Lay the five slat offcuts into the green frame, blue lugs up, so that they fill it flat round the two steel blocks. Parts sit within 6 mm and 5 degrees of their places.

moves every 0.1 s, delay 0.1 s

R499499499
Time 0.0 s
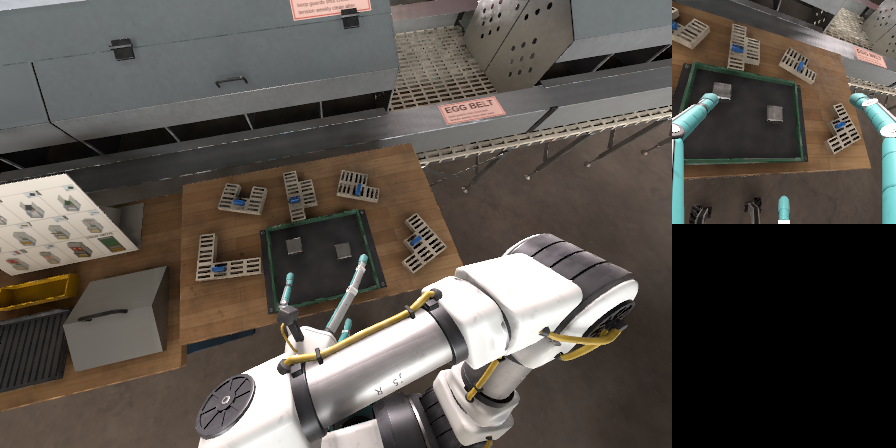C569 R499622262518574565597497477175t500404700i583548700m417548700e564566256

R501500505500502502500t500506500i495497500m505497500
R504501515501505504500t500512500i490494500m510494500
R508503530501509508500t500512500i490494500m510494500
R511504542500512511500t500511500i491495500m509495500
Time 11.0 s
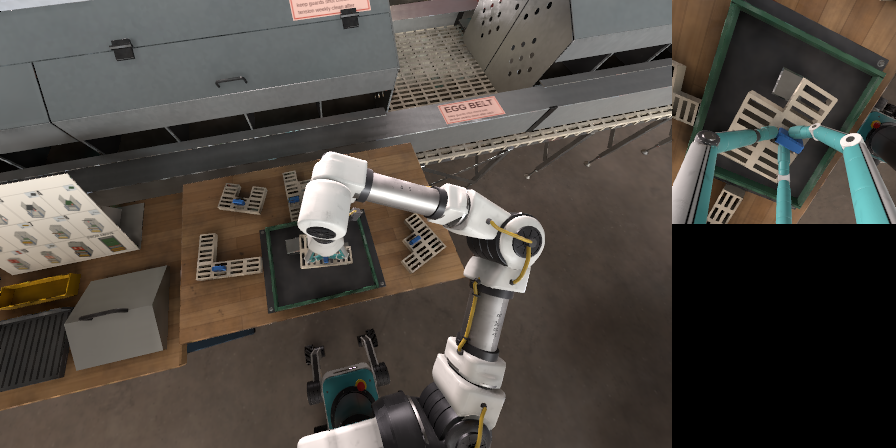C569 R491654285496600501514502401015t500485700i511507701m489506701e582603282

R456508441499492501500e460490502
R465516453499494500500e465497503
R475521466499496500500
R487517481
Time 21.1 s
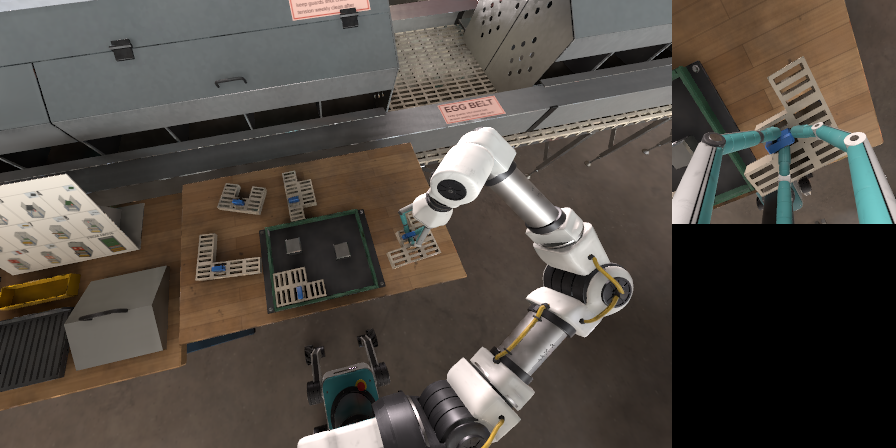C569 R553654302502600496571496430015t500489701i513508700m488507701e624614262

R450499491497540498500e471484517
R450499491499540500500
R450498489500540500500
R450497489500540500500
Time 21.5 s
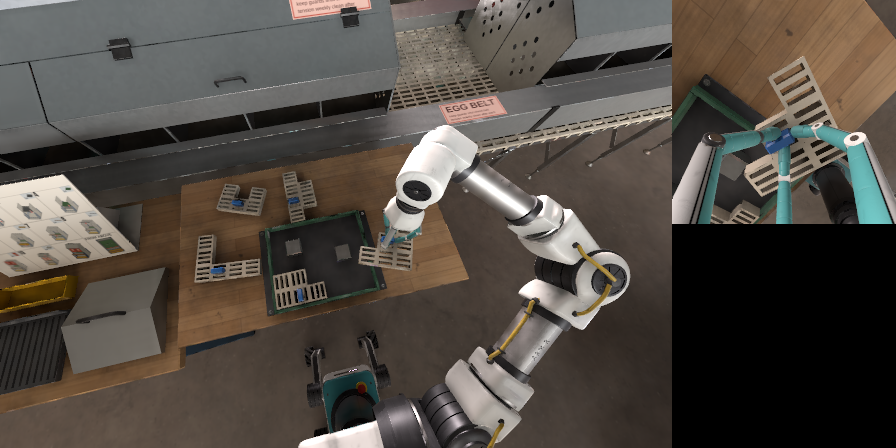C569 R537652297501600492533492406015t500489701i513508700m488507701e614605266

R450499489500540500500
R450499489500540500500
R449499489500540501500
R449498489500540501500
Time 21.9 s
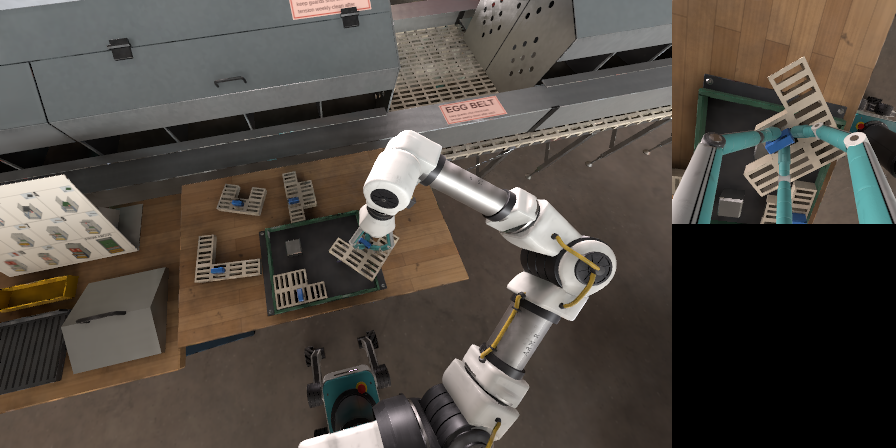C569 R520652294498600492488492401015t500489701i513508700m488507701e605600270

R448499490500540501500
R449503490501539500500
R452508490501537500500
R462516491500530500500
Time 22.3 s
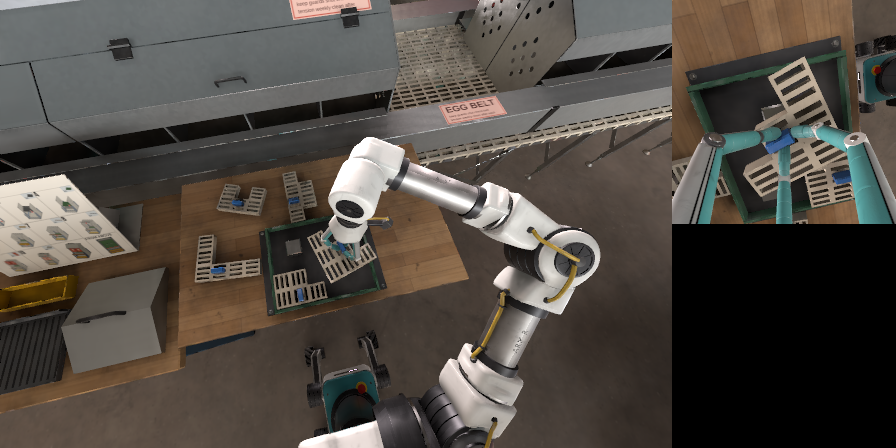C569 R503653291495600495445493417015t500489701i513508700m488507701e593595273

R474521494500521501500
R486518496500512501500
hold
hold
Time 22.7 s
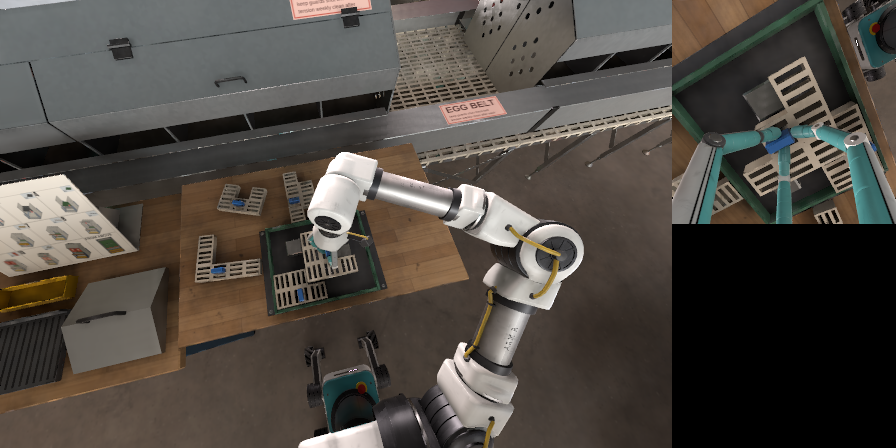C569 R495659290494600496427493432015t500489701i513508700m488507701e587594275

hold
hold
R499502498499498501500
R499506498
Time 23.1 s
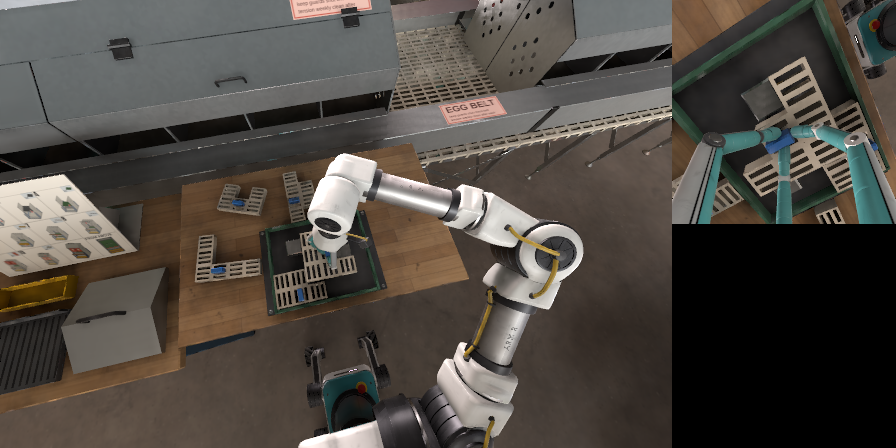C569 R495660289493600496427493432015t500489701i513508700m488507701e587594275

R499510498499498502500
R499512499
R500513498
R500514499
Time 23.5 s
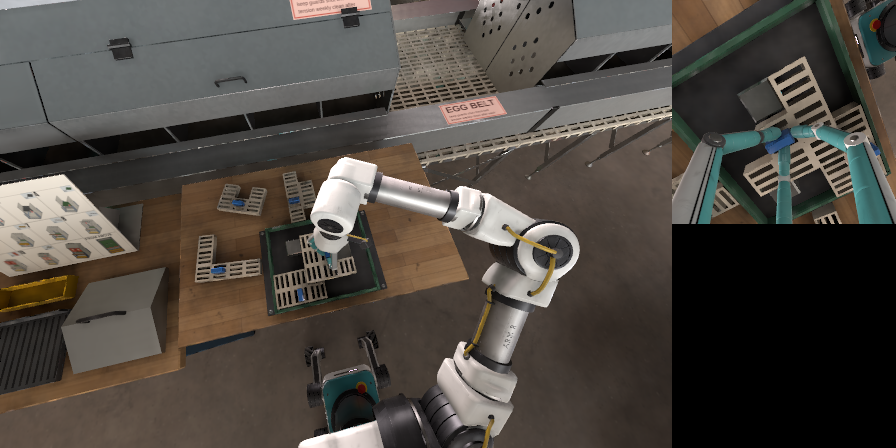C569 R495663289492600495428490431015t500489701i513508700m488507701e588596276

R499514498
R499512498
R499508498
hold
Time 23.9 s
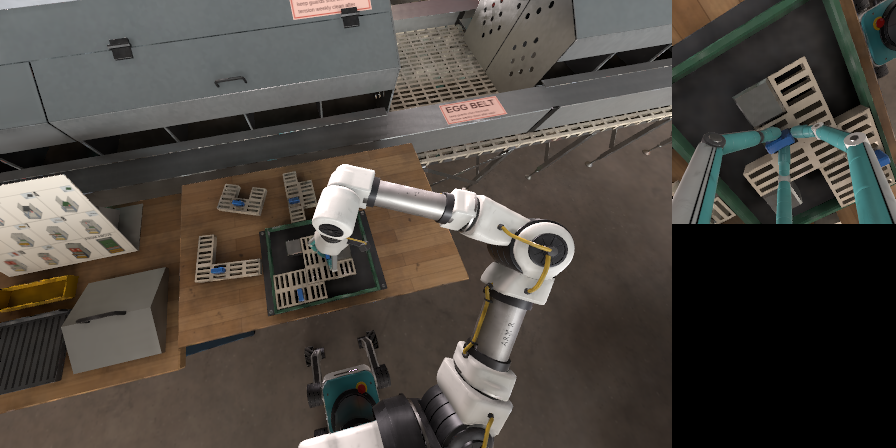C569 R495668289492600495428490431015t500489701i513508700m488507701e588599277

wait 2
Rt500501499i500499500m504494498
Rt500499500i500500501m500500501
Ri501500500m499500500
R500497499t500499500i501501500m498501500
R500487499t500499500i502501499m498501499
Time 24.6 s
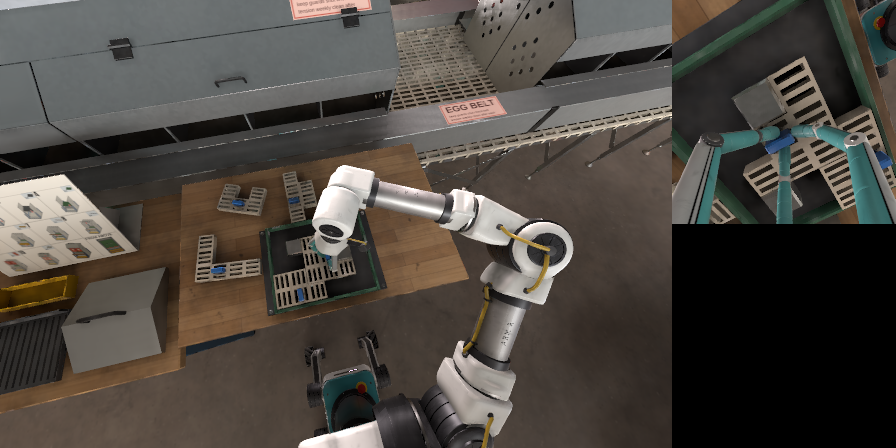C569 R494669289492600495428490431018t500487701i514509700m487508702e588599277

R499473500501498499500t500498500i503502500m497501500
R495459504503492499500t500492500i507504500m494503499
R490452509507484498500t500489499i509505500m492504499
R486460515514476499500i506503500m494503499e486482494
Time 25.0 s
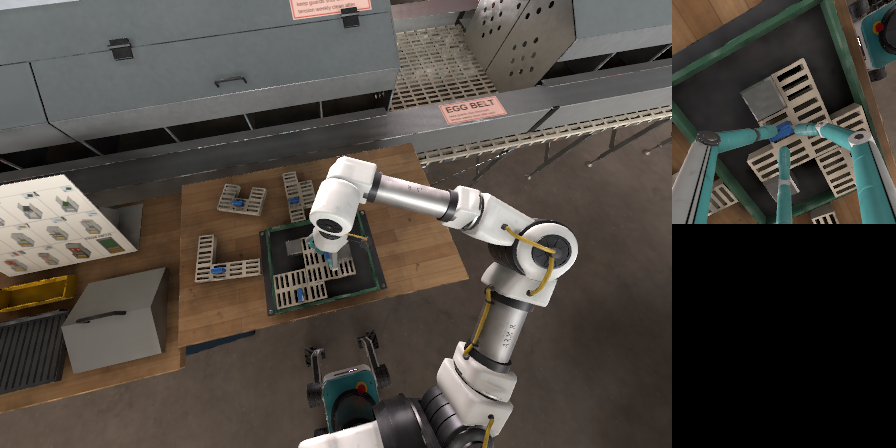C569 R494660290492600496432492428029t500481701i520512700m482511701e587597276

R485472518522471501500i501500499m498501499e494485493
R485486518527469504500i498498499e509494494
R486494518530468507500e521501494
R487500519531469508500t500501500
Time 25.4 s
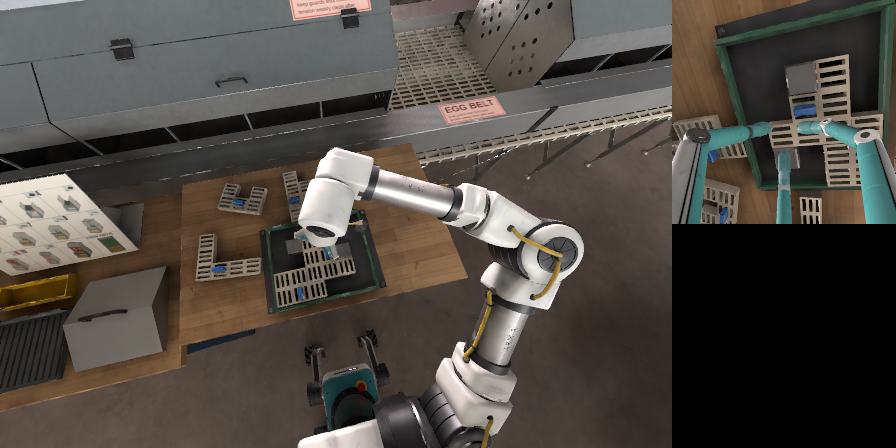C569 R489652299489598517458511410038t500475700i522513699m479512700e584592275

R487501519532469507500
R486501519532470504500
R485501519530471501500
R486501519525475497500
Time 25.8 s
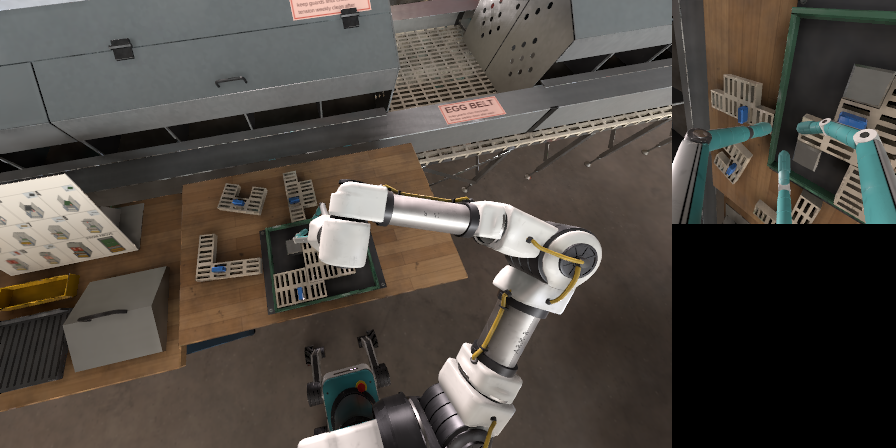C569 R483652307471585544489543410037t500476700i522512699m479512700e592594273

R488500516518479495500
R492499510511487495500
R495499504
hold
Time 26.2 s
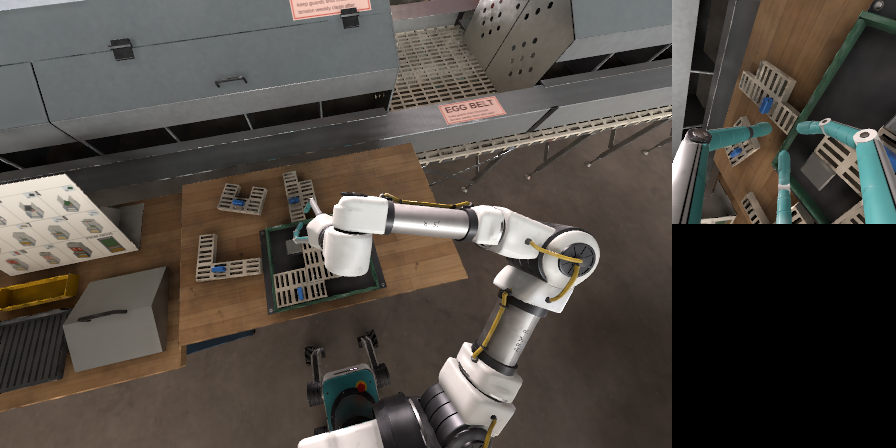C569 R479652313464577553511560421037t500476700i522512699m479512700e594596273

hold
hold
R499499499 B501501501
B506508506
B514520516
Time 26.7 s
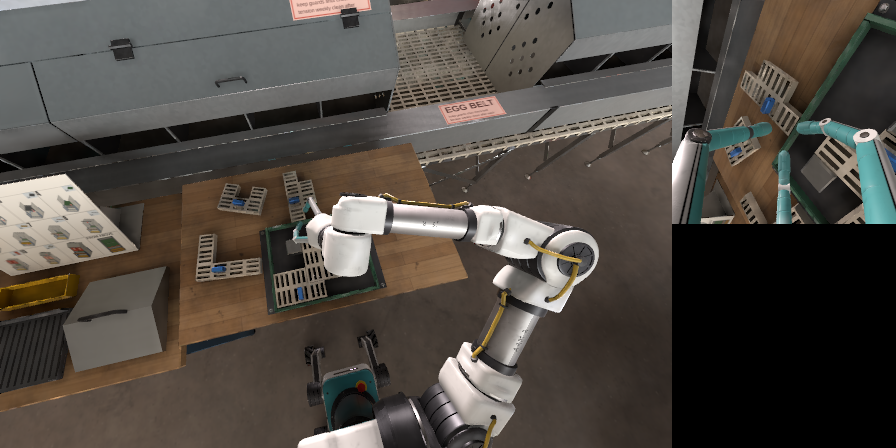C569 R479652313464577553512560421037t500476700i522512699m479512700e594596274

B523533526
B529541532
B530543533
B526537529
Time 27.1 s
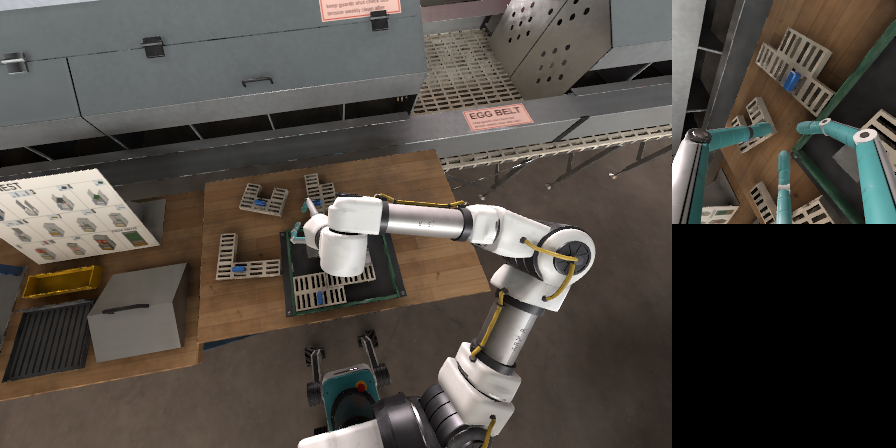C569 R476652313464577553512560421037t500476700i522512699m479512700e589595273

B518525521
hold
hold
hold
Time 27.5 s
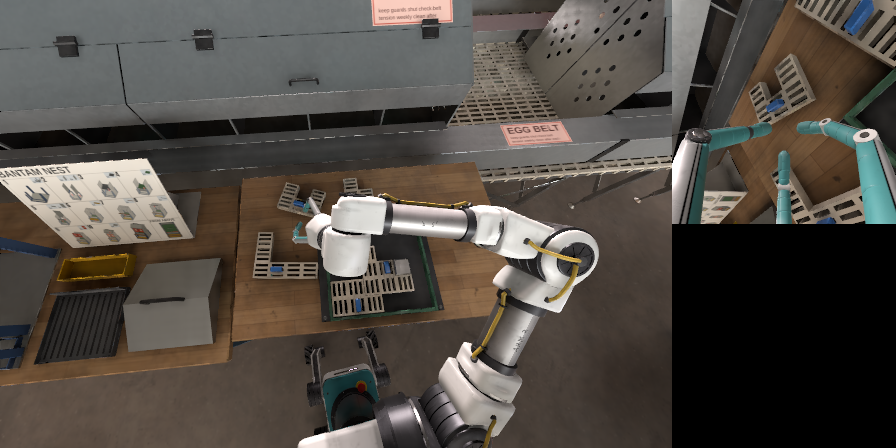C569 R481652313465577553512560421037t500476700i522512699m479512700e599596273

hold
hold
hold
hold
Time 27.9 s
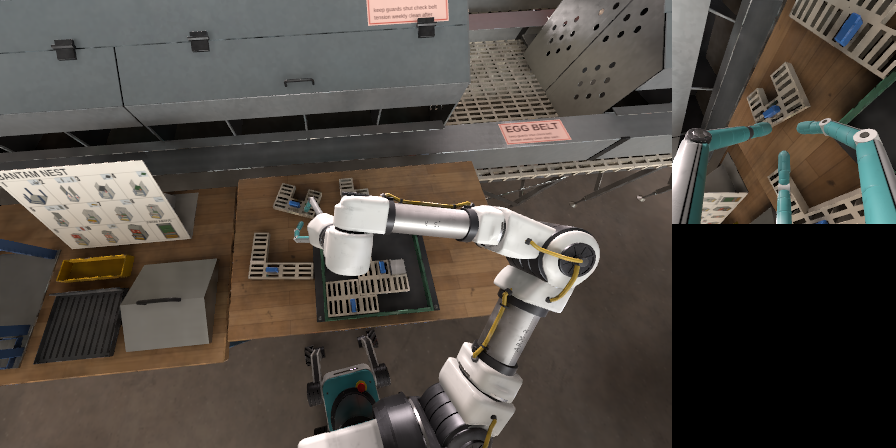C569 R480652313464577553512560421037t500476700i522512699m479512700e594596273

hold
hold
R500499499
hold
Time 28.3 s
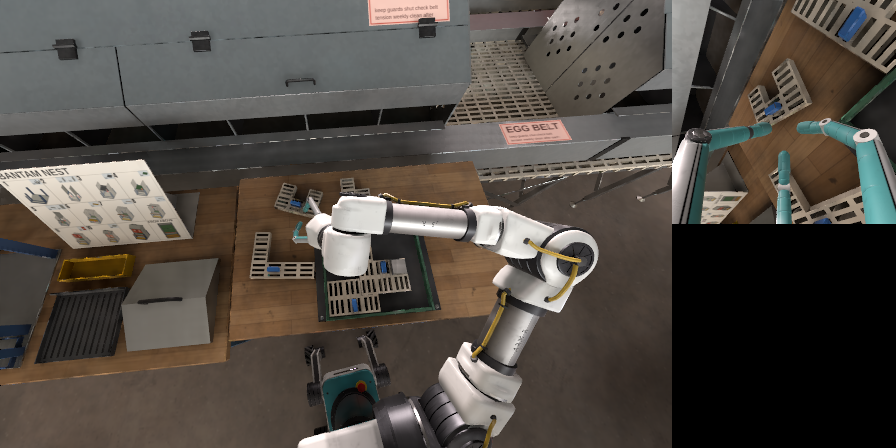C569 R479652313464577553512560421037t500476700i522512699m479512700e594596274

hold
hold
R495498505501494495500
R490497512502487488500
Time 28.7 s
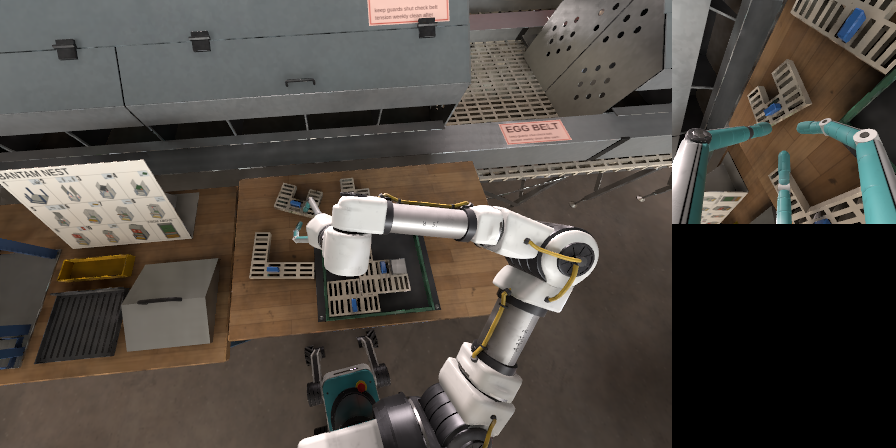C569 R479652313464577553512560421037t500476700i522512699m479512700e594596274

R485496521499478480500
R481496527495473474500
R479495531489470471500
R478496531484468471500
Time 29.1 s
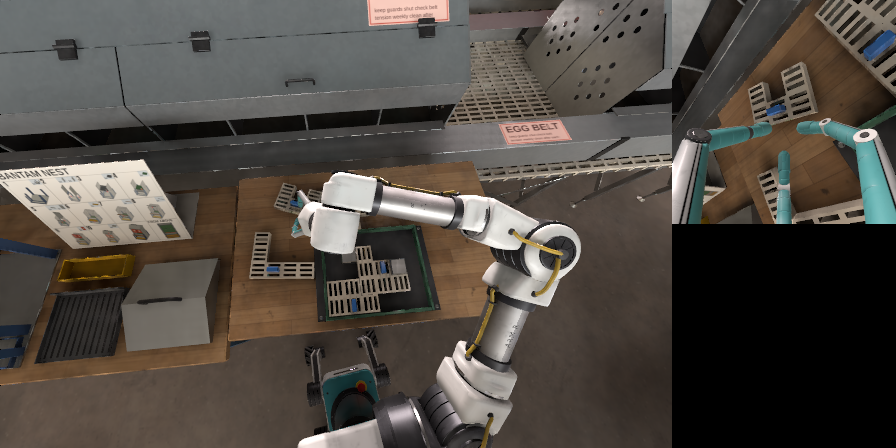C569 R476651319469584545538555425037t500476700i522512699m479512700e586596277

R478496530482468473500
R479497528481468476500
R480503527483468480500
R481511527485467484500e413520499
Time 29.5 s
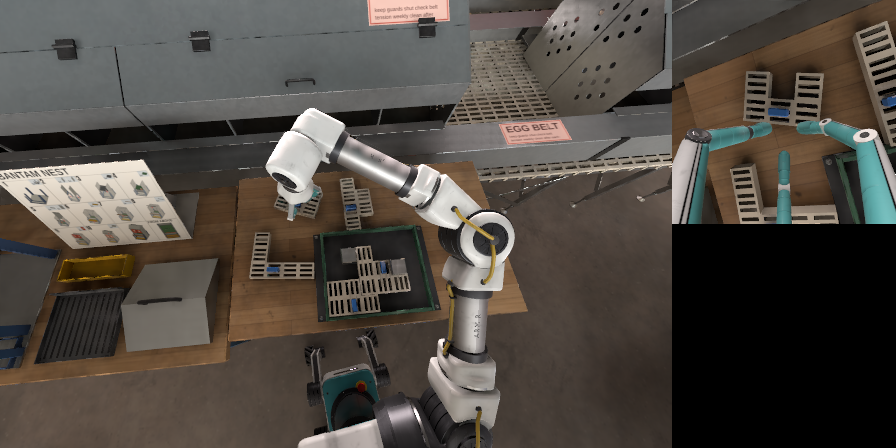C569 R470652328487597518576522439037t500476700i522512699m479512700e561599282

R484520524489470489500e425522497
R488528518494477494500e450522499
R492527511498485497500
R497519505500492499500
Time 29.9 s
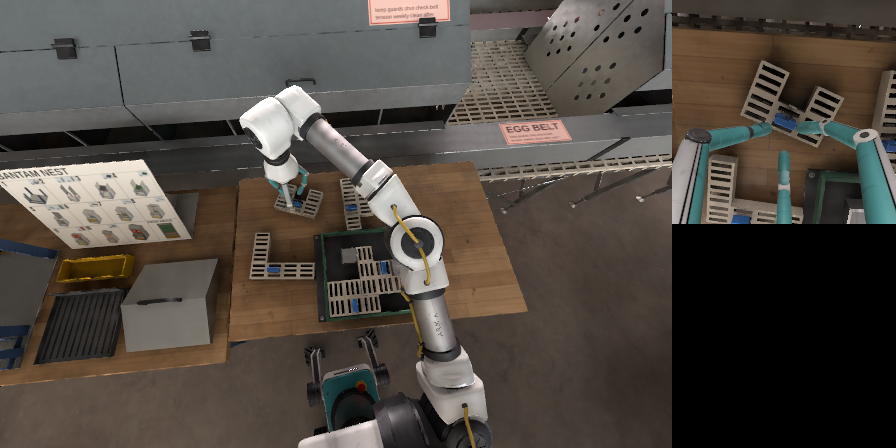C569 R466658334499600500594501467037t500476700i522512699m479512700e537605281

hold
hold
hold
R499505497
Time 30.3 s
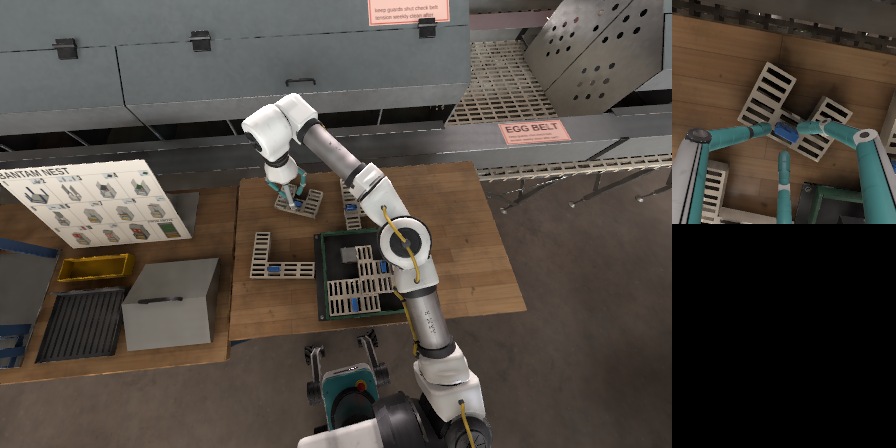C569 R465663337500600500596500474037t500476700i522512699m479512700e535608282

R499511496
R499516496
R499517497
R499515497
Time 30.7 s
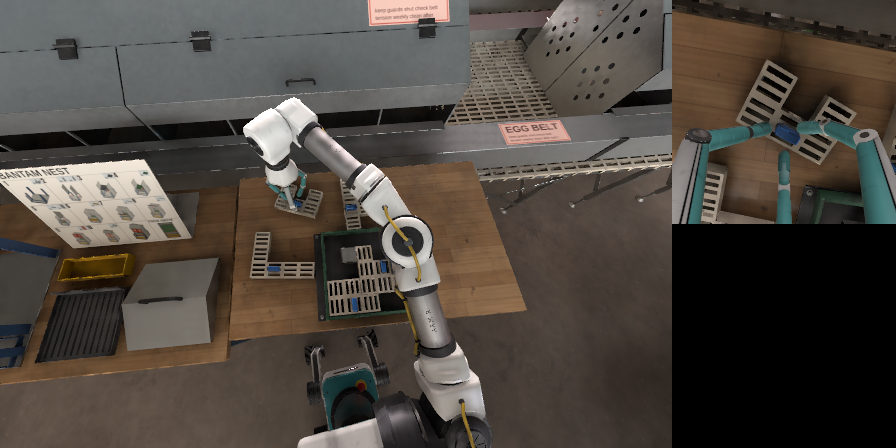C569 R465666336500600500596500474037t500476700i522512699m479512700e536609283

R499512497
R500507498
hold
hold
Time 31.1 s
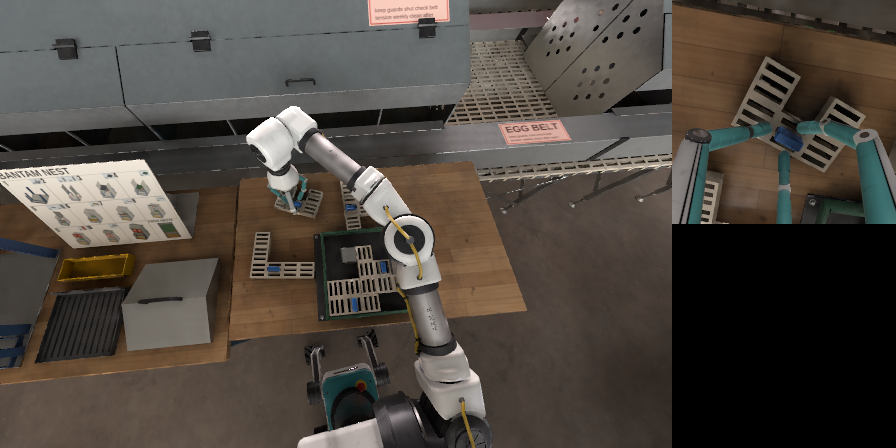C569 R465671336500600500596500474037t500476700i522512699m479512700e537611284

hold
Rt500507500i495497501m506496500
Ri496497502m505497501
Rt500507500i495497502m505497501
Ri493496500m506496500
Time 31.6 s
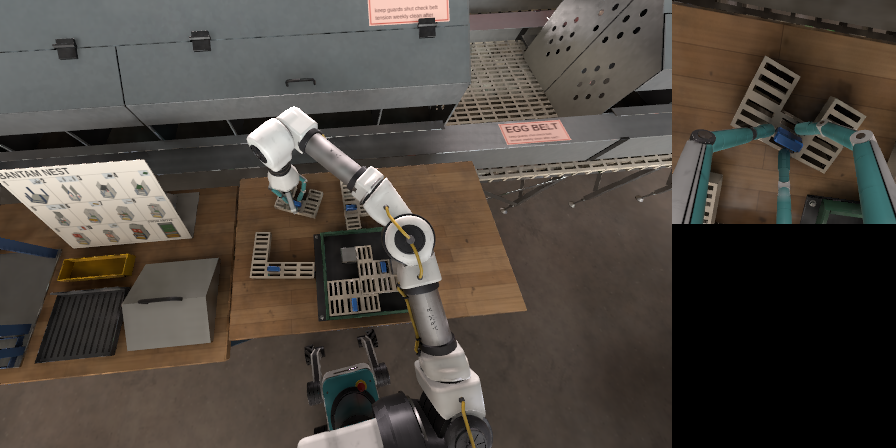C569 R465671336500600500596500474027t500482700i519510700m483510700e538611284

Rt500503500i492496499m508496499
Ri492496498m507496499
Rt500501499i493496498m506496499
Ri491495498m509495498
